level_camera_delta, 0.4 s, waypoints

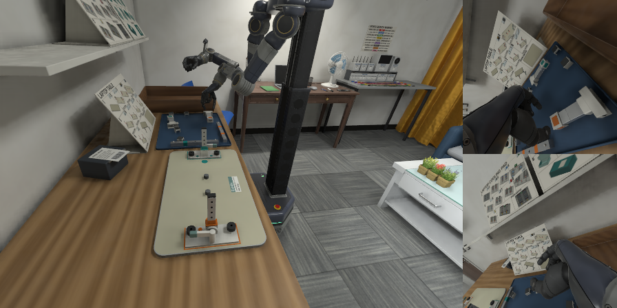R -239 204 1342, 5 35 -94, -100 -4 -7, 17, tips 15 24 124, 15 69 126, 7 44 74, -10 40 66, -21 39 60. L -112 407 1240, 13 93 -35, 93 1 36, 24, tips 15 -20 124, 15 -74 126, 7 -44 74, -10 -40 66, -21 -39 60. Base. Camera 1298, 3 51 86, 100 -5 0

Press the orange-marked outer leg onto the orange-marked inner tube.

R500500500501501499499t500500500i500499500m500500500r500500500l500500500 L496528537500518499499t500500500m500501499r500499498l500500500 B500500500
